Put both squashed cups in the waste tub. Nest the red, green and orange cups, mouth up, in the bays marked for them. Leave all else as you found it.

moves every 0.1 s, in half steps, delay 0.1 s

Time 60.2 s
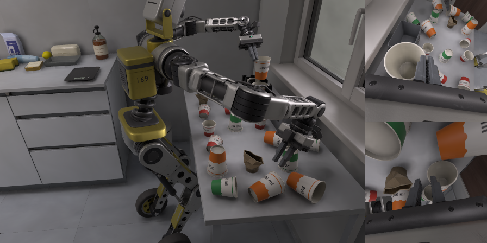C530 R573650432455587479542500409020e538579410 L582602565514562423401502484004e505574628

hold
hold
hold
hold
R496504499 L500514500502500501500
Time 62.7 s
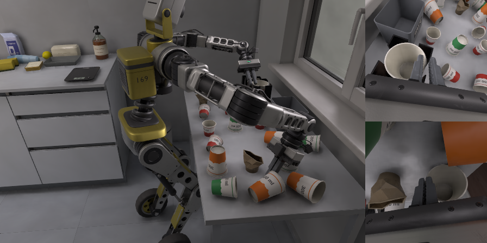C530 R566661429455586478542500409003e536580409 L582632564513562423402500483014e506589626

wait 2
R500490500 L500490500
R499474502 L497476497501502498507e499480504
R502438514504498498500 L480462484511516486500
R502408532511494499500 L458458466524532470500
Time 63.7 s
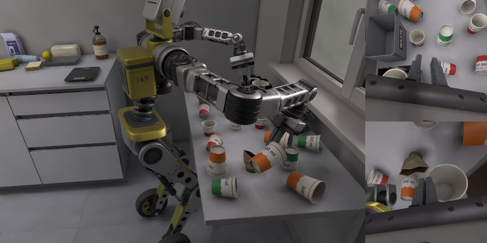C530 R568636445459591491551515415003e533578407 L568625553509577436408531525021e504579629

R514430637544480489500 L419520438537572460500e522462476
R515436641546478488500e542478528 L421522439534574463500e529466464
R516442643545476485500 L421526439532576469500
R517446645543476481500 L421528439531578474500
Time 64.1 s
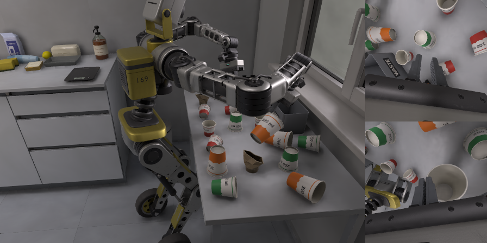C530 R571620478467593517568536436003e543573414 L548630538503591458454539580021e510570622

R516452646543478478500 L421532439530580478500
R518454647546478475500 L421536439529582483500
R516456649545478472500 L424540442528578487500e548488408
R518460650542478470500 L432544448525570492500e541494410
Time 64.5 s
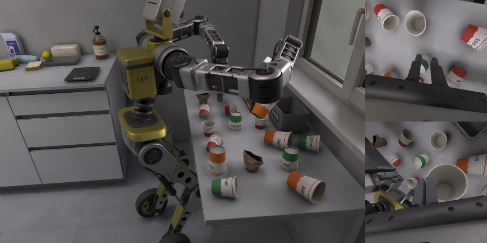C530 R574610509478588541583539461003e553570424 L531638525498598479513521597021e520567605

R520462652542478467500 L452540461515550497500
R520466652540480466500e543490565 L473532479508528499500
R520470652540482463500e541492571 L489516491503510500500
R521476650538482459500e538498577 L497506497500502500500
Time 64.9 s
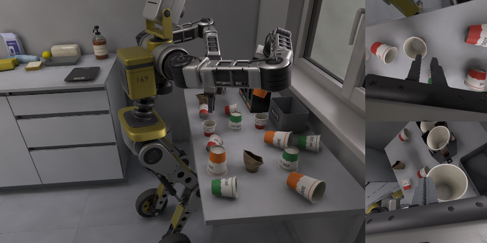C530 R578602541490577563596525484003e562568438 L524644519496599489537512592021e524568595

R520488644535484459500
R517498632530488463500
R513512592521492473500
R508520550513496484500
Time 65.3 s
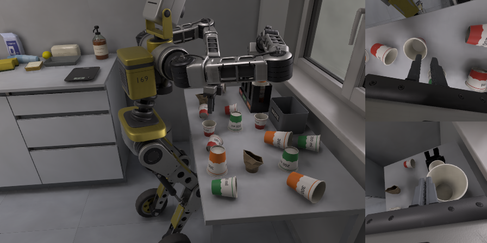C530 R581601566501565576600503497003e568569451 L524644519495599488537513592021e524569595

R505516519506500492500
R503508505
hold
hold
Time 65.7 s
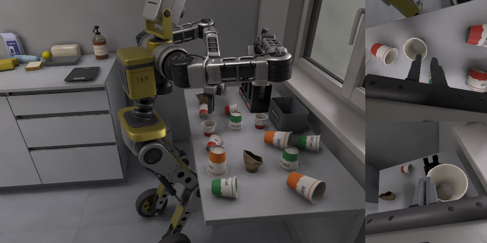C530 R582603570503562579600498497003e569571456 L524644519495599488537513592021e524569595

hold
hold
R500514500 L501506498
R500530500 L503514497
R500544500499500502500 L503520497
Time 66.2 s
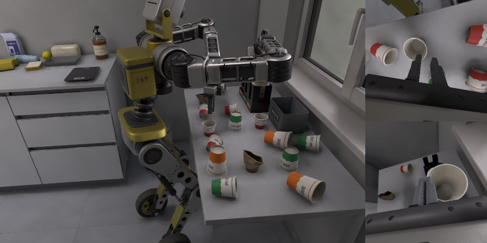C530 R581605570503562579600498497003e569571456 L525645519495599488537513592021e524569595

R500548500 L501522496500502500500
R500552500 L501524496
R500554500 L500526497
R502554501e502516504 L500524497
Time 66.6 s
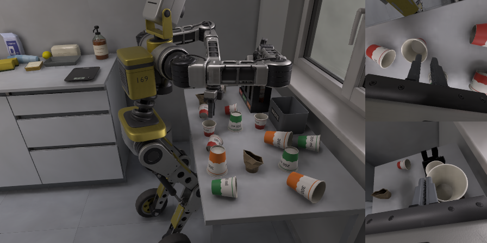C530 R582617570503562578600499497003e569577456 L525651518495599488538513592021e525572593

R500552500 L500524497
R500544500 L500522497
R500540500 L497518497
R500526500 L498512499
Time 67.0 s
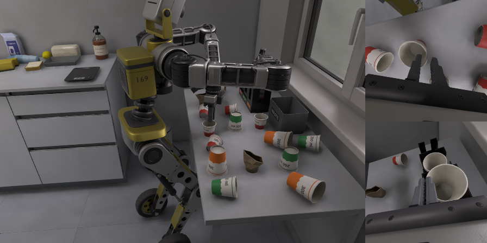C530 R582627571503562578600499497003e570581457 L525656518495599488538513592021e526575591

R501516498
R501508498 L501502498
hold
L500502500
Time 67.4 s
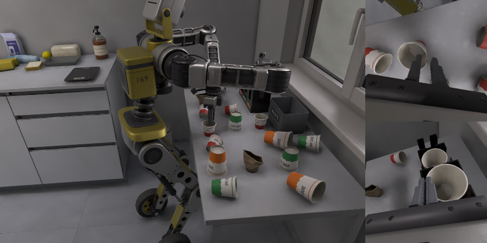C530 R582630570503562578600499497003e570582457 L525656517495599488538513592021e526576591

R500500500500500500511 L500500500500500500480
L500500500
L500500500
hold
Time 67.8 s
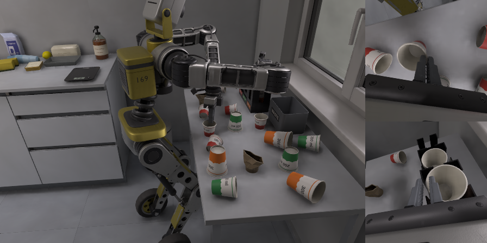C530 R582630570503562578600499497014e570582457 L525657517495599488538513592004e526576591

hold
hold
R500490500 L500490500
R499478494497500500506 L500472503500496500500
R492464465493494499500 L504440521502482501500
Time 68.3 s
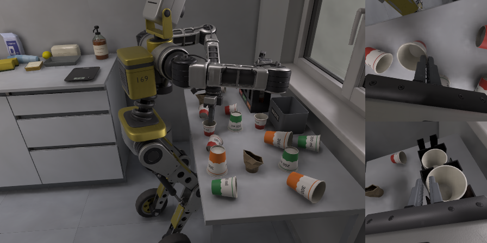C530 R582628570503562578600499497016e570582457 L525655517495599488538513592004e526575591

R487456430487486497500 L508414545503464503500
R483468397480478497500 L515410574506442502500
R482488375475472496500 L524420598507424501500e451434586
R488504365474468497500 L535434610507416501500e441442589
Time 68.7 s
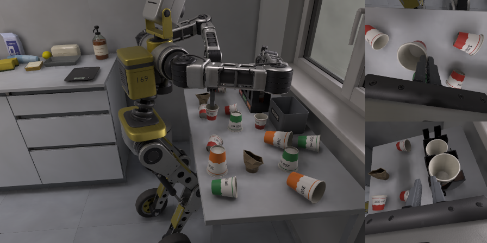C530 R579621553496571571600497509020e567577447 L527638529498599490506510599004e521565601

R493512361474466497500 L545442616504414501500e434458586
R502518363473464499500 L557452618504416501500e434470576
R511522365473464502500 L566458619504420498500e439478564
R522526367473464502500 L576464620503424497500e447486550
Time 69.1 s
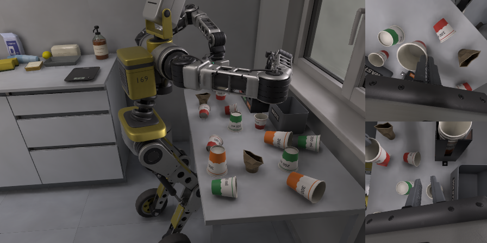C530 R579624521480584551593500536020e557576429 L539625557504600494440508580004e504554623

R534532368475462503500 L583470620503426497500e458492536
R546536373476462504500 L590476618500428497500e474502523
R552538378476462504500 L592482615500432497500e487504513
R560544384477462507500 L596490613501436496500e500508503
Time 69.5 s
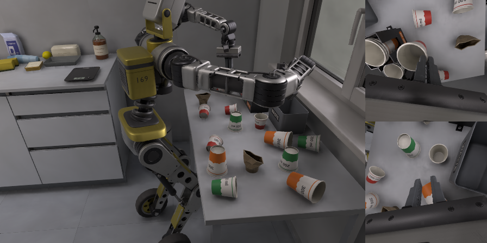C530 R588631494468590529580510559020e556577426 L558619583508600497408509538004e498554629

R564550392478462508500 L598496612501438493500e513510493
R564558405481466508500 L597510606499444494500
R554562420482472506500 L587520593499450494500
R533558447488480506500 L559532560499466494500
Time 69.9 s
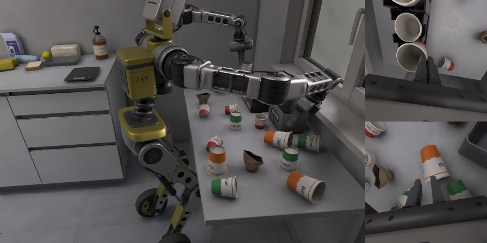C530 R599641476459590510565521573020e560579433 L575620603511599500401511500004e501557628

R513544474493490502500 L532534531500484497500
R503524490 L512522510501496498500
R500510497498498499500
R500502500
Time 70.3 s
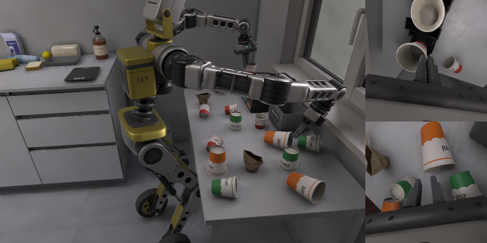C530 R602648471456590504560526576020e563582438 L582625610513599502402513488004e505561626

hold
L501502498
R496506499 L501512498500502497500
R491512498500502500500 L501524498
R487516497 L498536499501502496500
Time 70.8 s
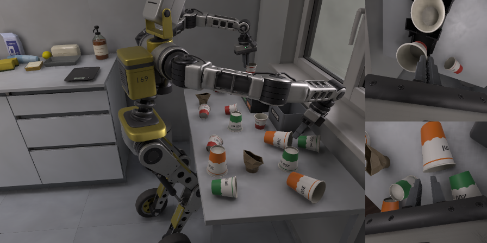C530 R602649471457590503559526576020e563582438 L582626609514599502402514489004e505562626

R486520499500502500500 L500540497
R486522499 L500544500501502498500
R487524500 L500546500501502498500
R489524501 L501544498
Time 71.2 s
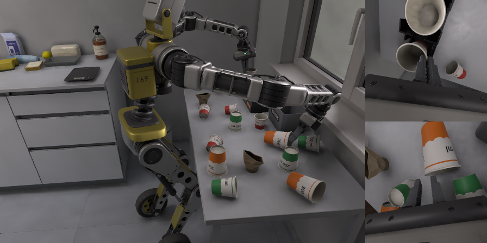C530 R599653470457590504560526575020e561584435 L582635609516599502402516491004e505567627

R489522501 L500542500
R490520500 L500538500
R492518501 L500532500
R494512501 L500522500
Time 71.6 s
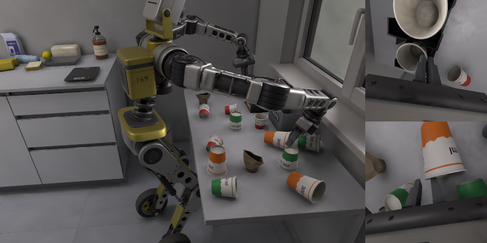C530 R597658470457590504560526575020e561585435 L582643609517599502402517491004e506570627

R497506500 L500514500
L500506500
R500502500 L500502500
R500502500500502500480 L500500500500500500510
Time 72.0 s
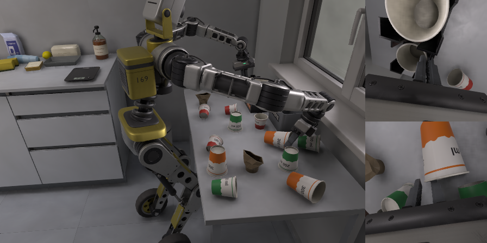C530 R596659471457590504560526575020e560586434 L582647609517599502402517491004e506572626

hold
L500500500
hold
hold
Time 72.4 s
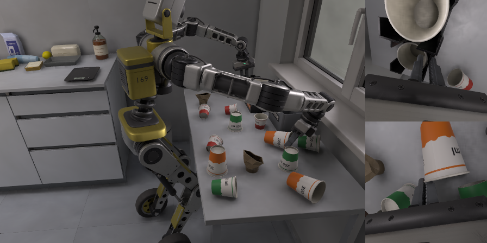C530 R596660471457590504561526575004e560586434 L582647609517599502402517491014e506572626

hold
R498490499 L500492500
R499474502501498498500 L500480500500502500500
R499438507501498496500e494468485 L497460503503508503500
R499408517501496493500 L493450505509516505506
R500390538504492483500 L485456509517536511500
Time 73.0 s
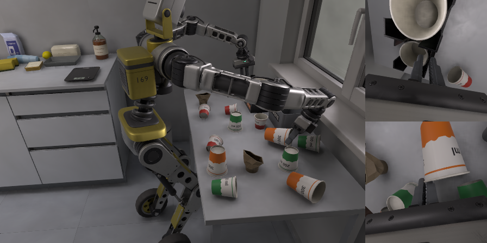C530 R596650472459591504561524576004e559581431 L581641609516599503401516495014e505568627

R500390561507486469500 L477472512523554516500e506472489
R499396584507480459500 L472486516527562521500
R499408597506478454500 L471494517524564524500
R500420608506474448500 L473498517522564528500
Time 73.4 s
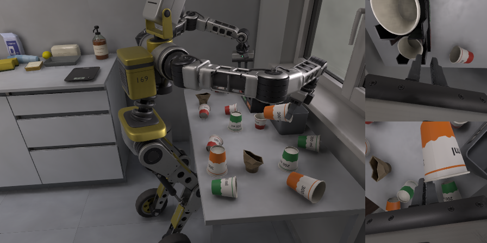C530 R595628486482598505555506583004e558573430 L576635612507599516406501535020e506564625

R500428615504472444500 L475500518522562530500
R500434618499472440500e524458550 L473502517521562532500
R500440621495472439500 L472504519517560534500
R499446622492472440500 L472508519515560535500
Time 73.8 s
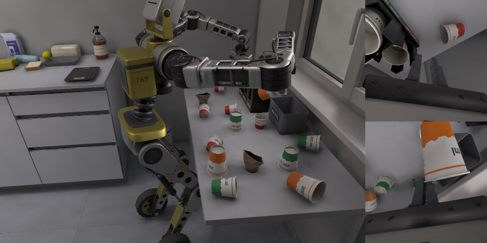C530 R596614507518598506538488592004e561567437 L571636615497596528430478568020e508563623

R500452625488472439500 L474514520514560537500
R498458627484474436500 L472520519512558540500
R498462627482476437500 L472526519509556543500
R495472621480480438500 L472542522507552542500
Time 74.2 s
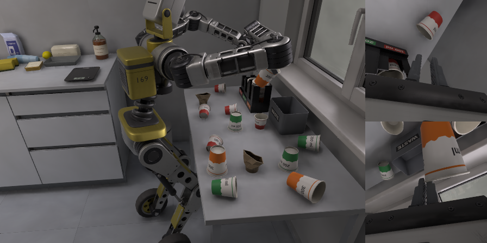C530 R595603537563577505509486599004e568556467 L565639620485589543480455587020e510565620

R495484612481482444500 L475552521506544538500
R496502579486488460500 L483548515503528525500
R497514542492494478500 L491536508501512511500
R502512514496498492500 L497518503
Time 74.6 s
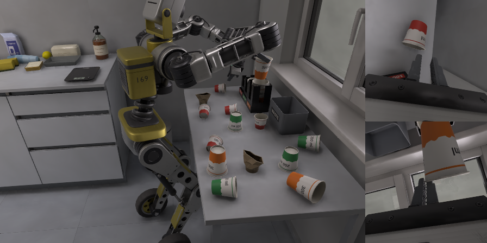C530 R594600557585553505496497600004e566554486 L560648624478583551514451586020e512569619

L500506500
R500502500 L500500500500500500500
hold
hold
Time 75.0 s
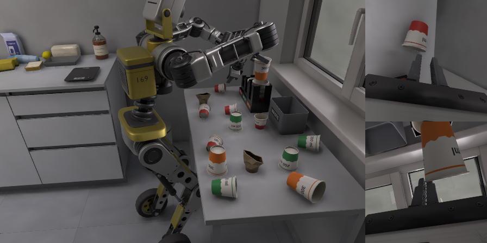C530 R594602559586550505495499600004e566555489 L560650624477583551516451586020e513571618

hold
R500514500498500499500 L499506502
R500528500 L498512506
R500540500498500499500 L497518510
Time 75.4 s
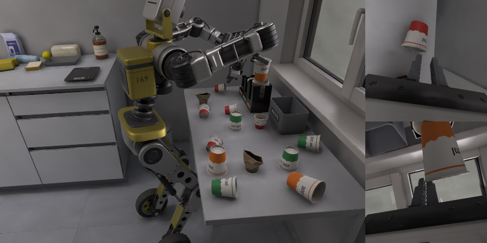C530 R594605559587550505495500600004e566557490 L560651624477583551516451586020e513572619

R500546500500500497500 L497518510501500498500e495520509
R501552498 L496520512
R500554500 L494520513
R500552500 L496520512
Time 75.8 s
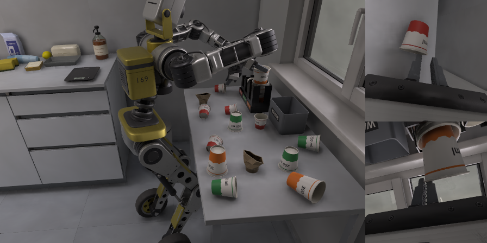C530 R594615559587548505495500600004e567562492 L559656627478583552516451586020e512575620

R500550500 L494520511
R500544500 L494518511
R500538500 L497514510
R498526499 L498508506
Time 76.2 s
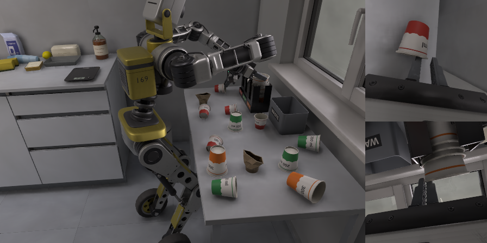C530 R594624559587548505495500600004e567567493 L558659629478583552516451586020e511577621

R500516500 L499504502
R500508500 L499502502
hold
hold
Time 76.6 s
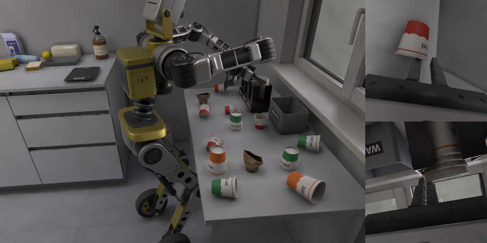C530 R594627558587549505495500600004e567569494 L558660630478583552516451586020e511577621

R500500500500500500510 L500500500502500501480
hold
L500502500500500500500
hold
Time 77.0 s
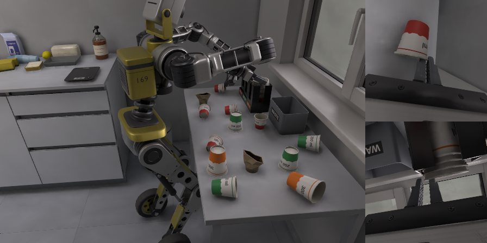C530 R594627558587549505495500600014e567569494 L558660630477582552516450585004e511578621

hold
hold
R500488500 L500492500
R498478496503502503506 L500478500
R492474475526506516500 L506444499499500494500
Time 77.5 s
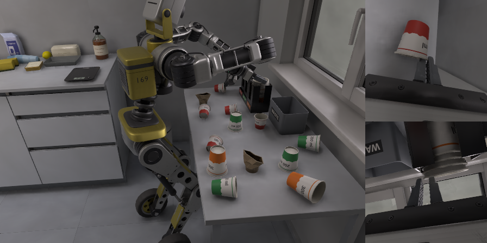C530 R594626559587549505495499600015e567569494 L558659630477582552516451585004e511577621

R484482453551512533500 L512416497496502486500
R480498438566520545500 L529396490492506468500
R477518433571524555500 L545394485487510449500
R474530430569530561500 L559402481480510435500
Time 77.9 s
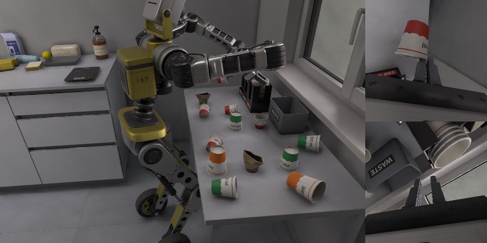C530 R590624546570568521515457589020e571571467 L564638628499588548508453588004e502563628

R472534429564534564500e474540356 L566414479475512429500
R472538429557538566500e461532366 L567428477472514426500
R471538431551540571500 L568438475469514427500
R471540431542542575500 L567450474465514428500
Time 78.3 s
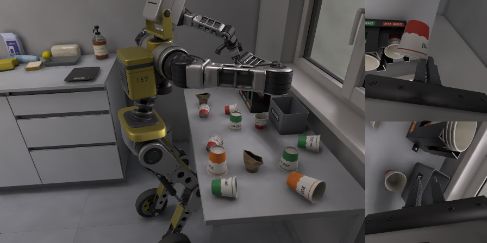C530 R584632531540583539562444555020e563579438 L578621623550582528496470595004e487561638

R471542433537542576500 L564466474463516432500
R472544439528542574500 L557494477463516437500
R474544446521538570500 L546520481469516447500
R482540465513526551500 L526536487479510468500
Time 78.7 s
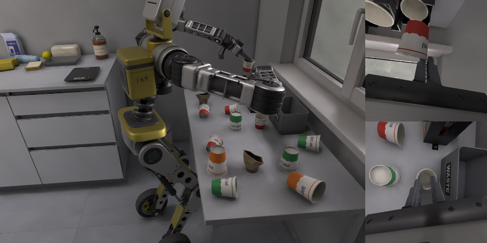C530 R578641518507586551596480521020e552583422 L590618618584555502499498600004e479573644

R490530484506514531500 L509536495492504488500
R494518495502506514500 L504524498
R497508500501502506500 L502512501500500500500
L500504500
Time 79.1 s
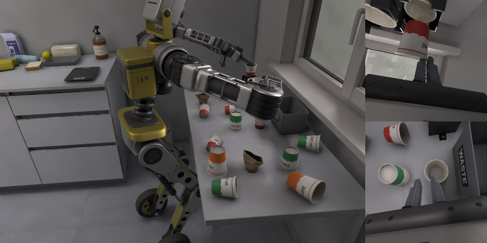C530 R576645516498585553599493514020e551584421 L591623617587550498501501600004e479578644

L500502500500500500500
hold
L500502500
R499506504 L500512500
R498514509 L500526500502498501500
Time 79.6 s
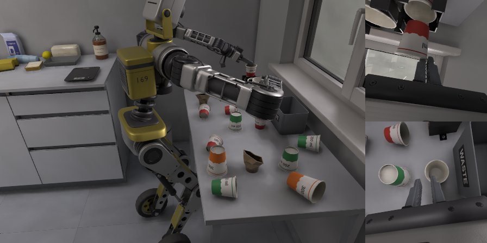C530 R576646517498584553599493514020e551584422 L591624617587550498501501600004e479579644

R497522513 L500536500
R499524514498502499500 L500538500500498503500
R497526516 L500542500
R500524516 L500542500
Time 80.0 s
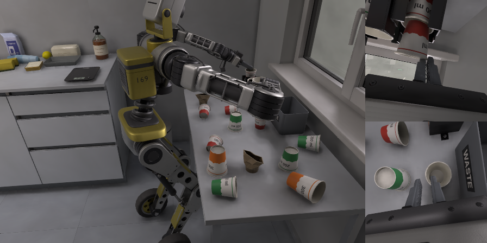C530 R576650519499585553599493513020e553586424 L591631617586551499500501600004e480582644

R500522516 L500540500
R500520513 L500534500
R498514509 L500524500
R500508503 L500514500
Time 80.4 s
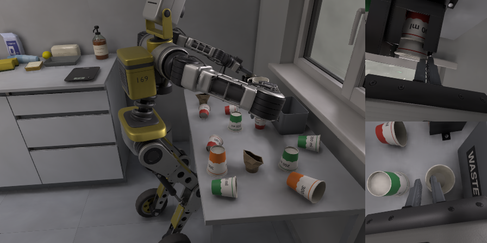C530 R576655522499585553599493513020e555588427 L591639617586551499500501600004e481588643

R500504503 L499506502
L500502500
R499502502
R500502500500500500480 L500500500500500500510
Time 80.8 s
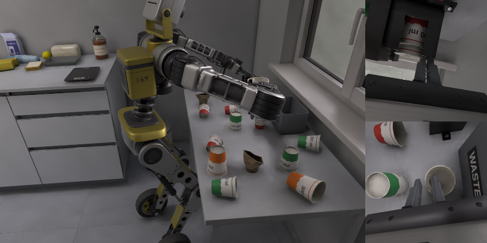C530 R576655523499585553599493513020e555589427 L591641617586551499500501600004e481589643

hold
hold
hold
hold
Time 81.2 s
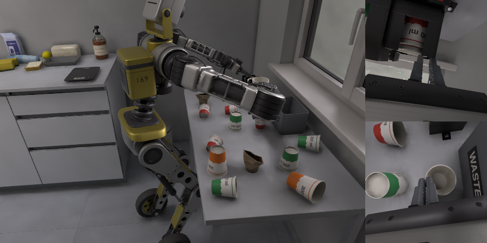C530 R576656523499585553599493513004e555589428 L591641617586551499500501600014e481589643

hold
R500488500 L500490500
R499470502e501482498 L497478497499500502506
R495434506 L477464484487496510500
R490400515500502500500 L451458468471490520500e483442512
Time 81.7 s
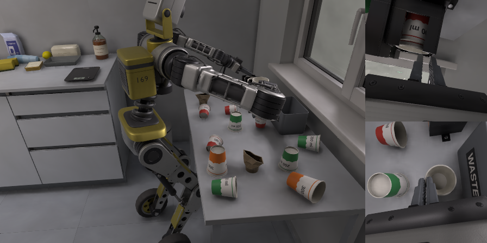C530 R576651523499585553599493513004e555586427 L591637617585552499500502600020e480585644

R478380537500504500500 L423472449455482533500
R468378562500504500500 L402494437447474544500
R461390587499504502500 L393512429444470550500
R461404602502506501500 L390518427446466551500
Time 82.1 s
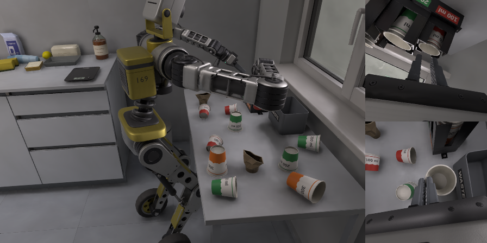C530 R571626533500585553599493511004e561578435 L573633605570571490480532593020e473577646

R472420618502506501500e549454611 L390524427451462555500
R483434630500506500500e542450633 L390526427455460556500
R500450638500506500500e530462639 L390530427461458558500e503496500
R513464641e514476642 L388532428467456561500e510500500
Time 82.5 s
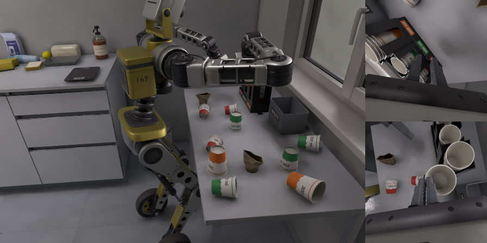C530 R565610559502585552600494506004e570569462 L550638590543588478441545567020e471576647

R528480641503504500500e502488635 L390534427472454560500e518504494
R540496639 L391538428477454561500
R550514632 L400540433482458557500
R553530622501502498500 L412542437487464551500
